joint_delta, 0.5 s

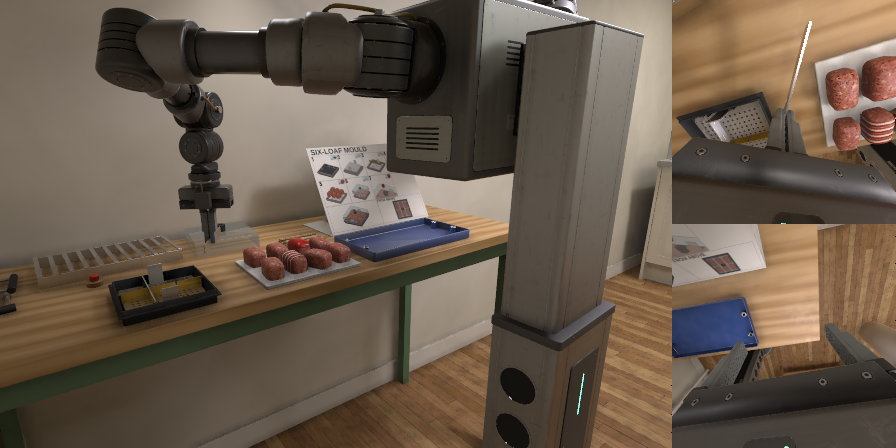R joints -29 127 23 115 -65 24 137, 428 -467 1163, 0 0 -100, 0 -100 0, 110. L joints 98 51 -117 103 -69 0 -72, 492 388 974, 0 0 -100, -55 -84 0, 1. Torso joints 838. Base. Camera -410 699 1237, 77 -58 -25, -60 -80 -2

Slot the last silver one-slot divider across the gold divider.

L503636504510482488584499
